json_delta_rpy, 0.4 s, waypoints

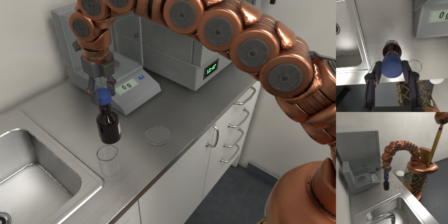R 693 211 1090, 6 0 -100, -4 -100 0, 45. Camera 170 559 1558, 47 -58 -66, -77 -64 1

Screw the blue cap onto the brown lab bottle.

{"arm": {"position": {"x": -5.2, "y": 0.0, "z": -22.6}, "rotation": {"roll": -0.2, "pitch": -6.0, "yaw": 0.1}, "grip": 0.38}}
